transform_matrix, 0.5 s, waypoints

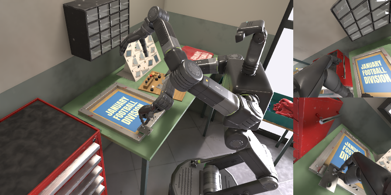R 480 81 78, 0 0 -100, 93 -36 0, 0, tips 15 40 124, 16 53 126, 6 45 63, -10 43 56, -22 42 51. L 558 18 476, 0 0 -100, -100 0 0, 96, tips 15 12 123, 21 -106 124, 4 -106 125, -13 -107 122, -28 -104 102. Base. Camera 336 986 975, 12 -78 -61, -98 -19 5
right matrix: 0.364 0.931 -0.002 0.480 0.931 -0.364 0.000 0.081 -0.001 -0.002 -1.000 0.078; gripper: 0.000; thumb: 0.015 0.040 0.124; index: 0.016 0.053 0.126; middle: 0.006 0.045 0.063; ring: -0.010 0.043 0.056; little: -0.022 0.042 0.051
left matrix: -0.001 -1.000 -0.001 0.558 -1.000 0.001 -0.002 0.018 0.002 0.001 -1.000 0.476; gripper: 0.096; thumb: 0.015 0.012 0.123; index: 0.021 -0.106 0.124; middle: 0.004 -0.106 0.125; ring: -0.013 -0.107 0.122; little: -0.028 -0.104 0.102
base: 0.000 0.000 0.000

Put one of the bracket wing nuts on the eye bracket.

right matrix: 0.363 0.932 -0.004 0.477 0.932 -0.363 0.000 0.082 -0.002 -0.004 -1.000 0.070; thumb: 0.017 0.047 0.121; index: 0.017 0.046 0.123; middle: 0.006 0.044 0.063; ring: -0.010 0.042 0.056; little: -0.021 0.042 0.051
left matrix: -0.001 -1.000 -0.001 0.559 -1.000 0.001 -0.002 0.018 0.002 0.001 -1.000 0.476
